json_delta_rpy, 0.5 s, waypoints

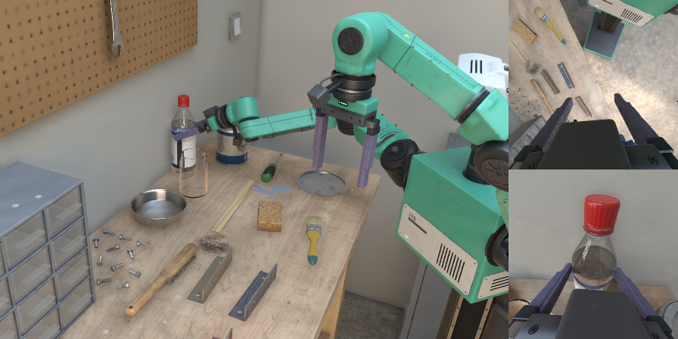R 441 -761 133, 60 -63 -50, -72 -69 0, 80. L 389 -4 383, -1 0 -100, -42 91 0, 80. Camera 856 663 799, -37 -80 -47, -92 39 6

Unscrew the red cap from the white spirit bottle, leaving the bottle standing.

{"right": {"position": {"x": 17.8, "y": -18.5, "z": -14.2}, "rotation": {"roll": -0.1, "pitch": -0.1, "yaw": -0.1}}, "left": {"position": {"x": 0.5, "y": -0.4, "z": -0.1}, "rotation": {"roll": 0.0, "pitch": 0.1, "yaw": 0.0}}}
